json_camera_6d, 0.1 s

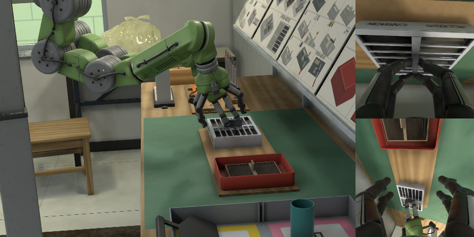R 127 -15 1695, 29 81 51, -95 32 3, 100, tips 18 -58 147, 18 58 147, -18 58 146, -18 -58 147. L 176 1 1937, 52 81 28, -7 -29 95, 5, tips 18 11 145, 18 -10 145, -18 -7 146, -18 8 146. Base. Camera 1482, -5 -96 -29
{"right": {"position": [0.127, -0.015, 1.695], "rotation": [0.137, 0.495, -0.858, -0.946, 0.321, 0.034], "gripper": 0.100, "thumb": [0.018, -0.058, 0.147], "index": [0.018, 0.058, 0.147], "middle": [-0.018, 0.058, 0.146], "ring": [-0.018, -0.058, 0.147]}, "left": {"position": [0.176, 0.001, 1.937], "rotation": [-0.853, 0.513, 0.094, -0.068, -0.289, 0.955], "gripper": 0.005, "thumb": [0.018, 0.011, 0.145], "index": [0.018, -0.010, 0.145], "middle": [-0.018, -0.007, 0.146], "ring": [-0.018, 0.008, 0.146]}, "base": [0.000, 0.000, 0.000]}

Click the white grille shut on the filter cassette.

{"right": {"position": [0.129, -0.014, 1.694], "rotation": [0.137, 0.496, -0.857, -0.947, 0.320, 0.034], "gripper": 0.100, "thumb": [0.018, -0.058, 0.147], "index": [0.018, 0.058, 0.147], "middle": [-0.018, 0.058, 0.146], "ring": [-0.018, -0.058, 0.147]}, "left": {"position": [0.176, -0.001, 1.936], "rotation": [-0.859, 0.503, 0.092, -0.068, -0.291, 0.954], "gripper": 0.000, "thumb": [0.018, -0.011, 0.133], "index": [0.018, 0.022, 0.126], "middle": [-0.018, 0.023, 0.126], "ring": [-0.018, -0.022, 0.126]}, "base": [0.000, 0.000, 0.000]}
